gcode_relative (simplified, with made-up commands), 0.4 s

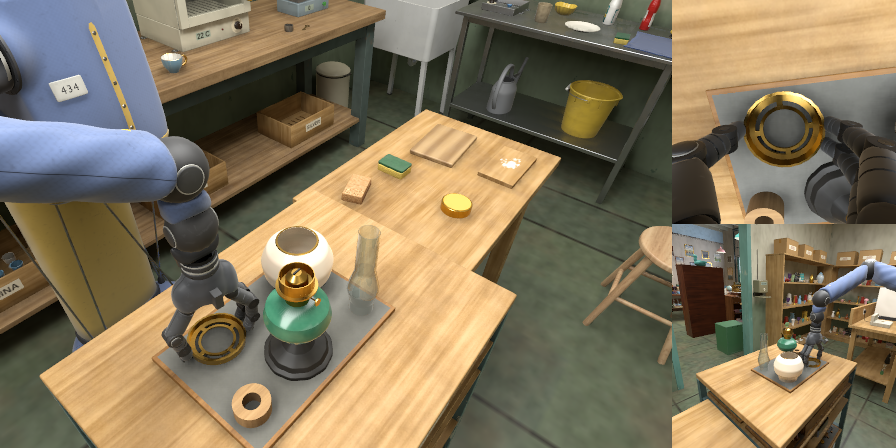R 665 -232 38, 0 0 -100, 33 94 0, 98, tips 0 -61 177, 15 60 178, -15 60 178. Camera 1088 -573 746, -36 67 -65, 87 50 4

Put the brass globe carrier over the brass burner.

G91 G1 X0.0 Y0.7 Z74.6 A0.0 B0.0 C0.0 S83.5
M100 (thumb) 0.0 -7.9 2.1
M100 (index) 0.0 5.3 0.9
M100 (middle) 0.0 5.3 1.0
